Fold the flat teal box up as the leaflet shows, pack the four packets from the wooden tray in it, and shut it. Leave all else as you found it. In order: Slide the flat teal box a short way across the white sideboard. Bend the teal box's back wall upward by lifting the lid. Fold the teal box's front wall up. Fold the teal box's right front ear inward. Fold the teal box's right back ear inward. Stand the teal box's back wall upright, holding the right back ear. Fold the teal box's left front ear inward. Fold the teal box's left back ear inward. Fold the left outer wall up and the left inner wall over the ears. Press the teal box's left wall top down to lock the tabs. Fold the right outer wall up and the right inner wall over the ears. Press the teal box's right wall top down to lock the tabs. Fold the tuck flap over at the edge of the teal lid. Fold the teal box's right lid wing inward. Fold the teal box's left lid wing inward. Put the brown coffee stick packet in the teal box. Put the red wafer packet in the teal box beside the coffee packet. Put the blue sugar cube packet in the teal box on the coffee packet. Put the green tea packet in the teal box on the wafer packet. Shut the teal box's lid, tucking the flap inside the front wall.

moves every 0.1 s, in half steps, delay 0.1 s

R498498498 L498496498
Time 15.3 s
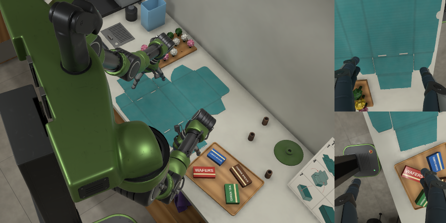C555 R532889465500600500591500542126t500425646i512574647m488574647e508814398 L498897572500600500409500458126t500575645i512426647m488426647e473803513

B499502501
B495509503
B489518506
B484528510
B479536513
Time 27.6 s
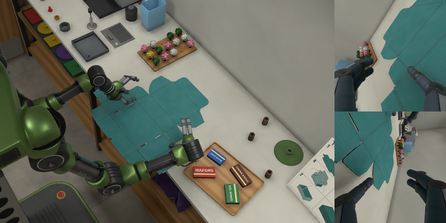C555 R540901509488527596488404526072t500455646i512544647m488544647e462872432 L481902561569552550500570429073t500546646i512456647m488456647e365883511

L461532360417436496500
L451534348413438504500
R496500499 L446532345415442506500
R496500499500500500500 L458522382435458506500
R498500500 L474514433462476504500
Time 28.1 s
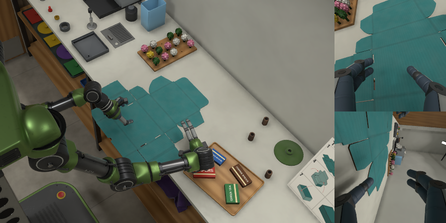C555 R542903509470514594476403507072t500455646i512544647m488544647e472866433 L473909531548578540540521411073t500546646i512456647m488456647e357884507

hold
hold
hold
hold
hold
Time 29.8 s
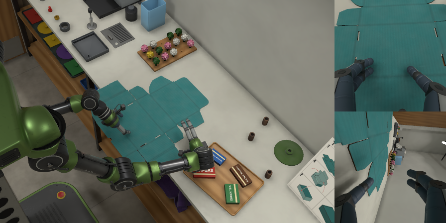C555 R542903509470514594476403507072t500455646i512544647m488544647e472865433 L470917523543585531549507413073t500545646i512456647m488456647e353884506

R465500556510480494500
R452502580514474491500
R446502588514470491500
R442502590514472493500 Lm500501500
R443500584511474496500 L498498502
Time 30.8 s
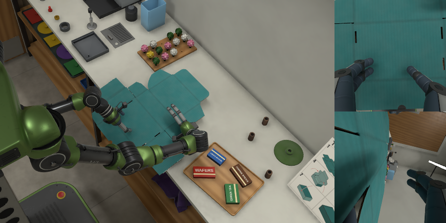C555 R527904531448505585471405488073t500454646i512544647m488544647e477858445 L472914527542586530549506413073t500545646i512456647m488456647e356884507

L552484589490500516500
L543508575491500512500
L529528553494500509500
Rt500501500 L514548528
R495492497502498498500 L506556511
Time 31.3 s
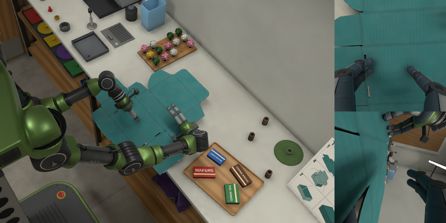C555 R528904531448505585471405488073t500454646i512544647m488544647e477858446 L481915541534591524548505412073t500545646i512456647m488456647e373881513

R487478485514490493500 L501548504m500499500
R477462474525482487500t500505500
R465458464534476477500t500506500
R456458460534476466500t500507500
R444462455534480456500t500507500 Lm500501502
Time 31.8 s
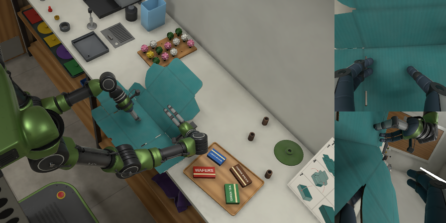C555 R523898527440499580465411472076t500451645i512544647m488544647e476859444 L482917542535591524548505412073t500545645i512456647m488455645e375881514

R437466451533484452500t500508500
R431474450533488450500 Lm500501503
R435482453531492452500t500508500 Lt500500502
R452490467522496466500
R473496482512498482500 Lm500501503
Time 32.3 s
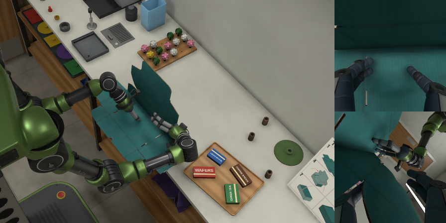C555 R510893517433504574441436450072t500455645i512544647m488544647e460872435 L482917542534591524548505412073t500545645i512456647m488455646e375881514

hold
Lt500501501
Rt500503500
hold
R521504517491502514500t500502500 Lm500501502
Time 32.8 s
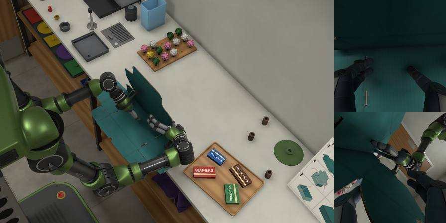C555 R508892515433504574439441447070t500457646i512544647m488544647e455875432 L482917542534591524548505412073t500545646i512456647m488455646e375881514

R555512539475504540500
R587524554462510559500t500501500
R601538551456516568500 Lm500501502
R601542526454526560500t500499500
R594536490456534544500
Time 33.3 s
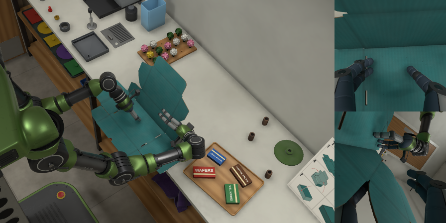C555 R521896523437498577459416464070t500458646i512544647m488544647e470865439 L482917542534591524548505412073t500545646i512456647m488456647e375881514

R584522455457542527500t500498500
R569506429460550516500 Lt500501500
R545488418458558513500
R508474416457562517500t500499500
R474462423458566526500t500499500
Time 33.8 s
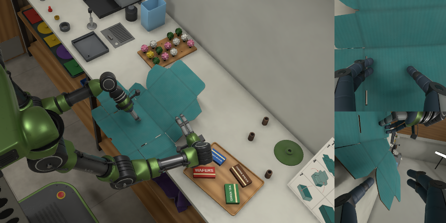C555 R536899512465514593472404503071t500456646i512544647m488544647e472865435 L482917542534591524548505413073t500545645i512456647m488455647e375881514

R440458429461568530500
R413462440466566532500
R389476457472560525500
R371492472478554518500 Lt500501501
R361502482483550511500
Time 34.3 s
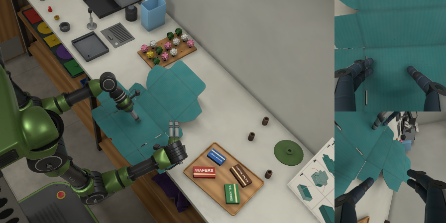C555 R523892498505536593500407536072t500455646i512544647m488544647e445879426 L482917542534591524548506413073t500545645i512456647m488456647e375881514

R355508487486548507500
R355510487487546503500
R356514483489542502500
R360522476494536501500 Lt500501501
R364530468500528502500 L498536502
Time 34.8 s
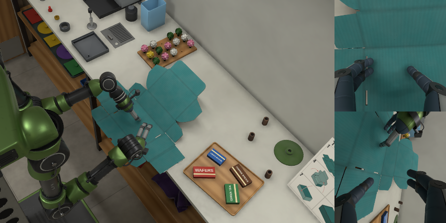C555 R493894494534546582517411542072t500455646i512544647m488544647e413883413 L481917542534591524548505413073t500546645i512456647m488456647e375881514

R366536465502522500500
R375546464504518499500
R392562468507512497500
R417580478509506496500
R452594494511498494500 Lm500500501
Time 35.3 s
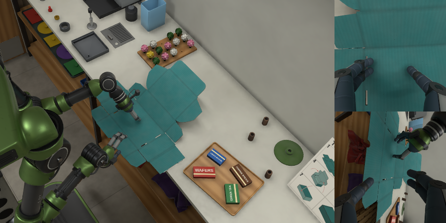C555 R467904487546544577522410538072t500455646i512544647m488544647e393874386 L481917542534591524548505413073t500546646i512456647m488456647e375881514

R487592512514494493500 Lt500501501
R525570534511494494500
R547536547509496496500
R553500548
R543472538500500500500
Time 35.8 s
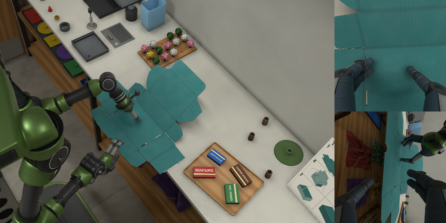C555 R467917491546535582517406530072t500455646i512544647m488544647e393872381 L482917542535591524548505412073t500545646i512456647m488455646e375881514

R527450524495500503500
R517436516489500506500
R518430518484500509500
R529432527481500510500
R543438536479500512500t500504500 Lm500501502
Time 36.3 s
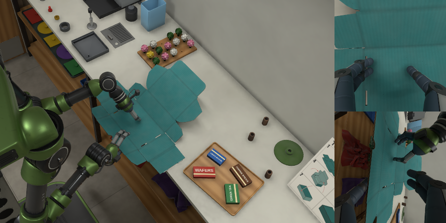C555 R472907495545541579520409536077t500450645i512544647m488544647e397877389 L482917542535591524548505412073t500545646i512456647m488455646e375881514

R554448545481502514500t500507500
R565464549482504518500t500509500
R574480553487510524500t500510500
R583500553491516531500 Lt500501500
R565510541496516526500t500509501
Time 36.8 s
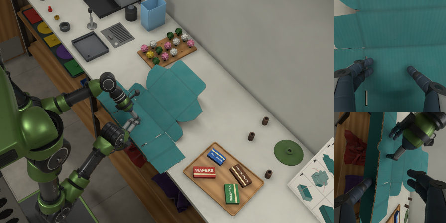C555 R483899503541556572533417546075t500452645i512544647m488544647e412883408 L482917542535591524549505413073t500545646i512456647m488456647e375881514

R505510503502502502500
R450504465508494481500
R428508435513502480500t500506500
R443514424515520497500
R481518426515544526500t500501500
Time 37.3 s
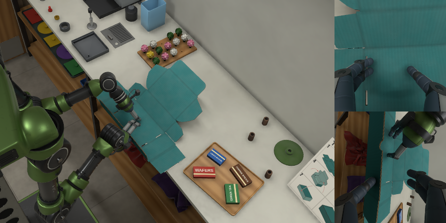C555 R480900500544554572534416542068t500459646i512544647m488544647e411883407 L482917542534591525549505413073t500546645i512456647m488456646e375881514

R511518429513560546500t500498500
R529520433512570558500t500495500
R533522434511574564500 Lt500501501
R536526438515576565500t500496500
R537528443517578563500
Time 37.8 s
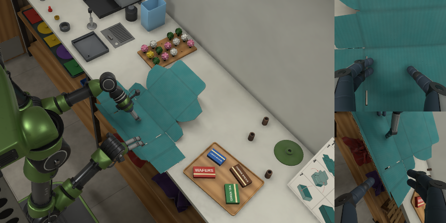C555 R482904484553564556573432510071t500456646i512544647m488544647e402881402 L482917542534591525549505413073t500546645i512456647m488456647e375881514

R536532447518580559500 Lm500500502
R533534450518582557500
R529536453520582558500
R525532458519574551500
R516522473513550536500
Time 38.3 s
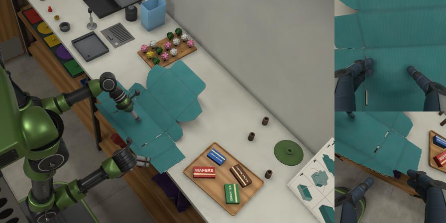C555 R489910472548580536584470455072t500455646i512544647m488544647e402882408 L482917542534591525549505413073t500546645i512456647m488456647e375881514

hold
Lt500501501
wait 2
R503502503500500500500
Lm500500501
R523494509
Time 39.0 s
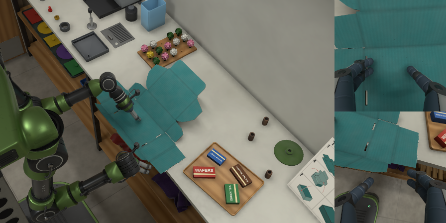C555 R490912469544584532578482441072t500455646i512544647m488544647e402882410 L482917542534591524549505413073t500545646i512456647m488456647e375881514

R549484519500496500500
R566472533
R566466543 Lt500501500
R549462558
R528462568
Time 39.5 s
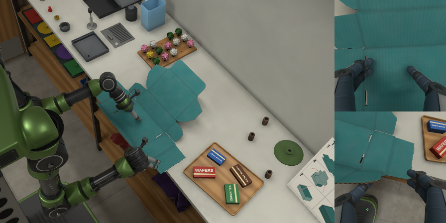C555 R499908474543584533579482442073t500454646i512544647m488544647e412883414 L482917542535591524549505413073t500545646i512456647m488456646e375881514

R502468574500500502500 Lm500500502
R477476575
R454492568499504506500 Lt500501501
R436506558498508510500
R424524541498518518500t500499500
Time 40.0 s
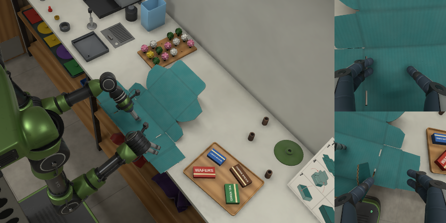C555 R497903488542585532579482441071t500456646i512544647m488544647e420884418 L482917542534591524549505413073t500545645i512456647m488455646e375881514

R417540523499530522500t500499499
R434540510500528520500
R460526504499518512500t500498499
R496486507
R524444511500502502500
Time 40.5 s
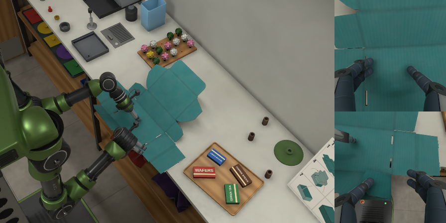C555 R483908492536590525571491430072t500455645i512544647m488544647e414883413 L482917542534591524549505413073t500545645i512456647m488456646e375881514

R542412515500496498500
R546398514499490496500 Lt500501501m500500503
R554410514499474485500t500500501
R566432516499454475500
R578460519502440462500
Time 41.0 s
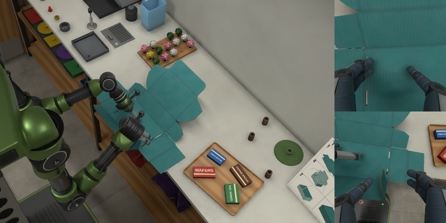C555 R492891494538588528576487436073t500454645i512544647m488544647e424883421 L482917542534591525549505413073t500546646i512456647m488456647e375881514

R583478522506432452500
R583488524508430444500
R583492524509428439500
R577498523505426438500
R576502519502424437500 Lm500499502
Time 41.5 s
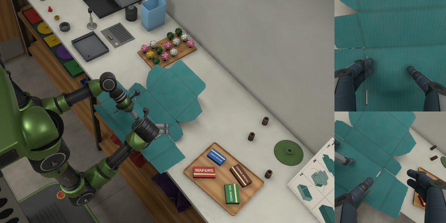C555 R509886499548570553588458476073t500454646i512544647m488544647e433882426 L482917542534591525549506413073t500545646i512456647m488456647e375881514

R571512511497422438500 Lm500499501
R569520505495420439500
R564528498494416445500
R562530495493414449500
R559534492494414454500
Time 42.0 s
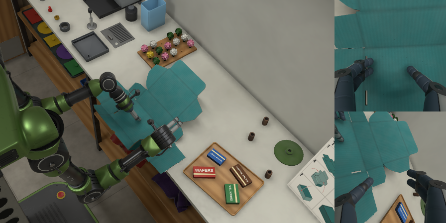C555 R523888501536552578562425522073t500454646i512544647m488544647e441880428 L482917542534591524549505413073t500545646i512456647m488456647e375881514

R559538492497416456500
R557546500501426459500
R561556513504440462500
R559566529508454465500
R561574540511464468500
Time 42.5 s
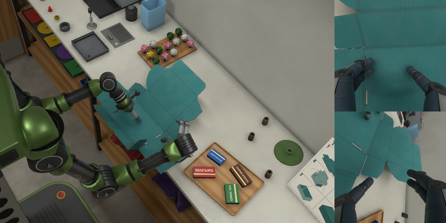C555 R534897501505545589518412544073t500454646i512544647m488544647e455875430 L482917542534591524549505413073t500545646i512456647m488455647e375881514

R549570548510472474500
R531560554509480477500
R504540556505488485500
R476520554502496492500 Lm500500501
R458498542495506505500 Lt500502500
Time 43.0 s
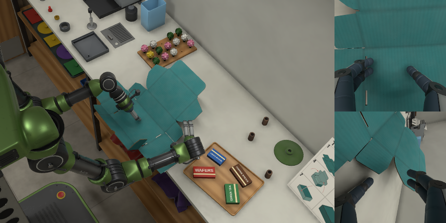C555 R541909511496539592496408539073t500454646i512544647m488544647e463871434 L482917542534591524549505413073t500545646i512456647m488455647e375881514

R450480522491516514500
R448466503486528526500
R448456493483538533500
R449454497481546539500
R453458510483550541500 Lm500500502
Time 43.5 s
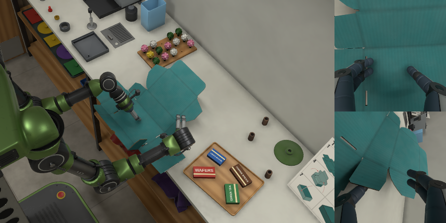C555 R531904513505547588515412546073t500454646i512544647m488544647e456874435 L482917542534591524549505413073t500545645i512456647m488455646e375881514

R455470529485550542500
R455480545488550538500 Lt500501501
R459498558489548530500t500501500
R461514565494544519500 Lm500500503
R467532566501538504500
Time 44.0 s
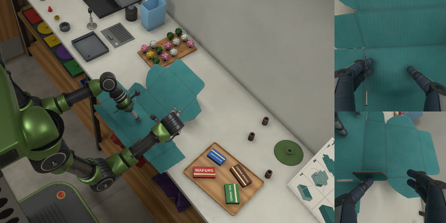C555 R522899520521558578553426541073t500454646i512544647m488544647e451875438 L482917542534591524549505413073t500545645i512456647m488455646e375881514

R474546564508530492500
R483542550509520488500t500501500 Lt500501501
R492528529t500500499
Rt500500499
Lt500501501
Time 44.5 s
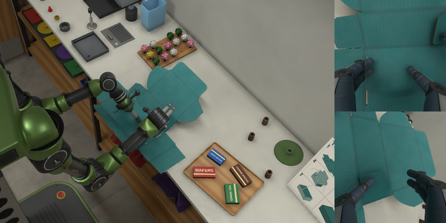C555 R518905530537555575556423529071t500456645i512544647m488544647e444878439 L482917542534591525549505413073t500546645i512456647m488456647e375881514

hold
Rt500499500
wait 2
R503504503t500498501
R505506505
R507508506 Lm500499501
hold
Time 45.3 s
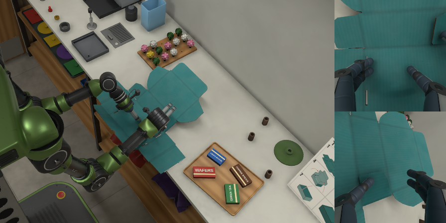C555 R518906530537554575556422529072t500455645i512544647m488544647e444878439 L482917542534591525549505413073t500545646i512456647m488456647e375881514

Rt500498500
hold
R502502502
Rt500498500
R493492503t500506500i500494500m500494500
R475466503t500512500i500488500m500488500
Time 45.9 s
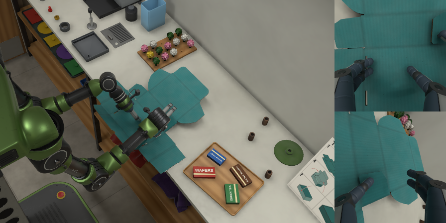C555 R519906531537555575556422529072t500455646i512544647m488544647e444877439 L482917542534591524549505413073t500545646i512456647m488456646e375881514

R461434502
R458408497500502502500t500512500i500488500m500488500
R471402492499510506500t500502499i500498499m500498499
R494420489499524516500t500506499i500495499m500495499
R519450488498542528500t500502500i500498500m500498500
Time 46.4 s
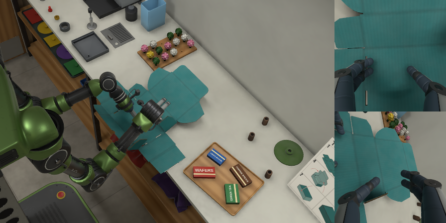C555 R512891530538555574558423527046t500468645i512531647m488531647e442878439 L482917542534591524549505413073t500545646i512456647m488456646e375881514

R537486488497558542500t500502500i500498500m500498500
R548508488495570550500t500504500i500496500m500496500
R547524484492576556500t500500501i500499500m500499500
R541526480490578557500t500504500i500497500m500497500
R532526476488578557500t500501500i500499500m500499500 Lt500501500
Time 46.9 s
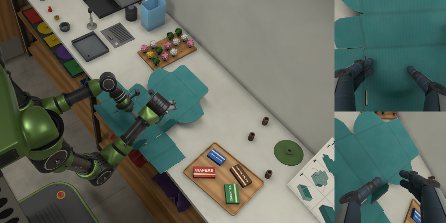C555 R519889526547571553585447497039t500472646i512528646m488528646e449875444 L482917542534591524549505413073t500545646i512456647m488456646e375881514

R522524476485576558500t500501500 Lm500499502
R512522474483576560500t500499500
R504518474480574561500
R495512474479574561500
R487504477476574562500
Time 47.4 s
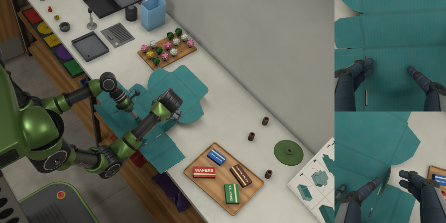C555 R522894520531593520586482452037t500473645i512527646m488527646e457869449 L482917542534591525549505413073t500546645i512456647m488456646e375881514

R478496479474572562500
R477492483475562556500 Lt500501501
R484494488484542537500
hold
hold
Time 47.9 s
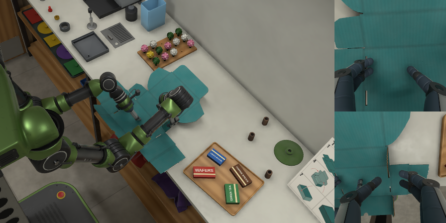C555 R518893515498600498561500421037t500472645i512527646m488527646e465864452 L482917542534591524549505413073t500545645i512456647m488456646e375881514

hold
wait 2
R503520507498498502500t500503500i500498500m500498500
R504538511497498503500t500505500i500495500m500495500
R505552513495500505500t500505500 Lm500499503
R505556515494500507500t500505500i500495500m500495500
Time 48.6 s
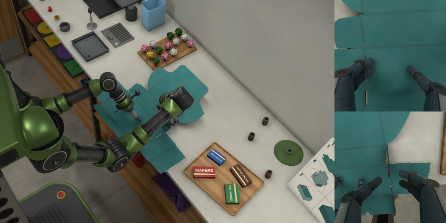C555 R518896516496600497560500420034t500475645i512525646m488525646e465863453 L482917542534591524549505413073t500545645i512456647m488456646e375881514

R505556515494500507500t500505500i500495500m500495500
R505554513t500505500i500495500m500495500 Lt500501501
R504540509497500503500t500505500i500495500m500495500 Lm500499502
Rt500505500i500495500m500495500
Rt500505500i500495500m500495500
